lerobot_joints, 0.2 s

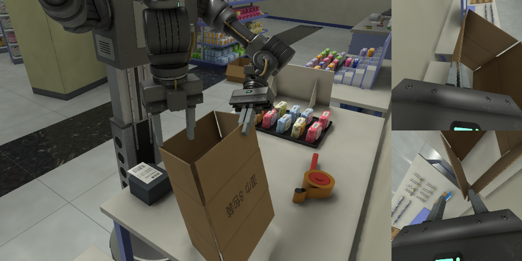R joints 118 36 -121 97 -71 20 -8, 555 -308 1205, 2 3 -100, 41 91 4, 55. L joints 57 13 -56 95 -55 -26 49, 575 -94 1141, 33 -75 -57, -94 -17 -31, 3. Torso joints 916. Base. Camera 931 -617 1494, -62 61 -49, 70 72 0
{"right_j1.pos": 117.7, "right_j2.pos": 36.0, "right_j3.pos": -121.1, "right_j4.pos": 96.5, "right_j5.pos": -71.3, "right_j6.pos": 20.2, "right_j7.pos": -7.6, "right_grip.pos": 50, "left_j1.pos": 57.2, "left_j2.pos": 13.2, "left_j3.pos": -56.5, "left_j4.pos": 94.7, "left_j5.pos": -54.7, "left_j6.pos": -26.2, "left_j7.pos": 48.6, "left_grip.pos": 3, "t1.pos": 916.3, "forward.pos": 0.0, "left.pos": 0.0, "turn_left.pos": 0.0}

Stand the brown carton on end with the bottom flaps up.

{"right_j1.pos": 118.4, "right_j2.pos": 33.9, "right_j3.pos": -120.9, "right_j4.pos": 103.8, "right_j5.pos": -70.4, "right_j6.pos": 18.9, "right_j7.pos": -9.6, "right_grip.pos": 50, "left_j1.pos": 58.0, "left_j2.pos": 11.5, "left_j3.pos": -55.2, "left_j4.pos": 83.3, "left_j5.pos": -57.1, "left_j6.pos": -16.6, "left_j7.pos": 49.6, "left_grip.pos": 1, "t1.pos": 916.6, "forward.pos": 0.0, "left.pos": 0.0, "turn_left.pos": 0.0}
